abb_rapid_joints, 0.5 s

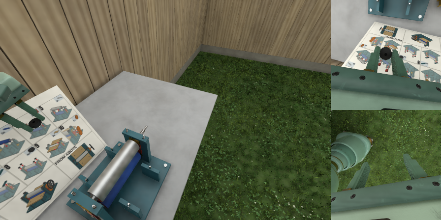R joints 110 92 -79 125 -130 139 -42, 320 -422 304, 1 1 -100, 39 -92 0, 76. L joints 91 70 -69 115 129 -108 132, 456 311 269, 18 -20 -96, -77 57 -26, 26. Torso joints 323. Base. Head -6 43. Camera 154 -8 564, 73 -7 -68, -10 -100 0
T_ROB_R: MoveAbsJ [109.9,92.4,-79.0,125.0,-130.1,139.5,-41.9], vmax, fine, tool0;
T_ROB_R: g_MoveTo 75.7;
T_ROB_L: MoveAbsJ [90.7,70.2,-68.9,114.5,129.2,-107.7,131.9], vmax, fine, tool0;
T_ROB_L: g_MoveTo 25.8;
Set_torso [322.9];
Set_base [0.0,0.0,0.0];
Set_head [-5.6,43.1];

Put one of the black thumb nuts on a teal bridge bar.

T_ROB_R: MoveAbsJ [109.9,92.5,-79.0,125.0,-130.0,139.4,-41.9], vmax, fine, tool0;
T_ROB_L: MoveAbsJ [94.8,41.4,-81.1,102.1,129.4,-112.8,156.2], vmax, fine, tool0;
T_ROB_L: g_MoveTo 18.9;
